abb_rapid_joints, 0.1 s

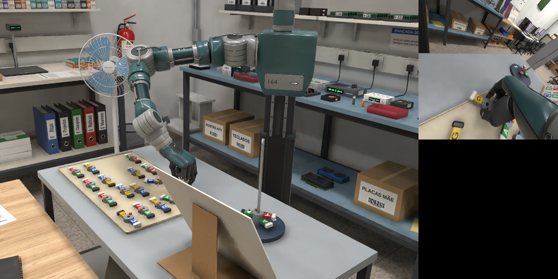R joints 73 71 -101 98 122 -55 -79, 414 -255 885, -8 0 -100, 3 100 0, 12, tips 15 28 124, 15 66 125, 7 44 69, -9 40 61, -21 40 56. Torso joints 762. Base. Camera 1581 106 1457, -92 -22 -33, -24 97 2
MoveAbsJ [73.0,71.5,-100.6,98.3,121.7,-54.9,-79.3], vmax, fine, tool0;
g_MoveTo 12.2;
Set_thumb [15.3,27.8,124.1];
Set_index [15.4,66.4,125.0];
Set_middle [6.5,43.6,68.9];
Set_ring [-9.4,39.9,61.3];
Set_little [-20.7,39.7,55.5];
Set_torso [761.5];
Set_base [0.0,0.0,0.0];

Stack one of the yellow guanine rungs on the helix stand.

MoveAbsJ [72.8,76.4,-100.3,102.1,119.2,-46.6,-68.9], vmax, fine, tool0;
g_MoveTo 0.0;
Set_thumb [16.2,40.6,121.1];
Set_index [16.5,55.0,121.5];
Set_middle [6.5,43.6,66.0];
Set_ring [-9.4,39.9,58.3];
Set_little [-20.7,39.7,53.6];
Set_base [0.0,0.1,0.0];
